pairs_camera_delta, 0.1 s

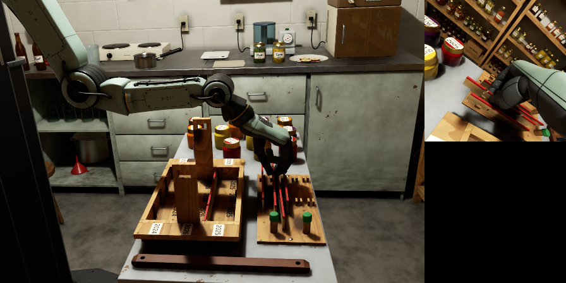R 162 73 1049, 10 92 38, 99 -5 -12, 0, tips 19 48 148, 31 65 150, 8 65 149, -13 49 75. Base. Camera 531, -5 -92 -38

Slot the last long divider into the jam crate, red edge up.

position x=-1 y=-14 z=-5 rotation rx=+0.1 ry=-0.1 rz=+0.3 thumb thumb_x=+3 thumb_y=+24 thumb_z=-10 index index_x=-3 index_y=-11 index_z=-5 middle middle_x=-1 middle_y=-10 middle_z=-5 ring ring_x=+0 ring_y=+0 ring_z=-3 | base forward=+0 left=+0 turn_left=+0.0
